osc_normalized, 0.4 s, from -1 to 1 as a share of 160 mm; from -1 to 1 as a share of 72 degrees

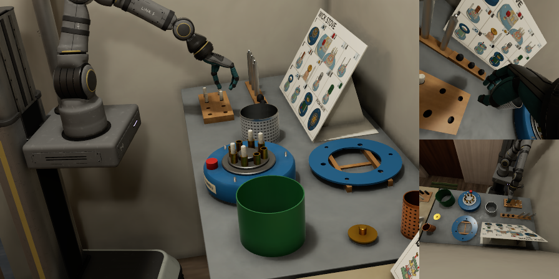R 476 139 117, 0 -1 -100, 100 -2 0, 23, tips 13 22 105, 20 57 106, 6 57 106. Base. Camera 693 -1377 734, -16 87 -46, 99 13 -10

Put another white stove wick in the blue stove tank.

[-0.139, 0.458, -0.056, 0.004, -0.002, -0.078, 0.45, 0.000, 0.000, 0.000, 0.000, 0.000, 0.000, 0.000, 0.000, 0.000, 0.000, 0.000, 0.000]
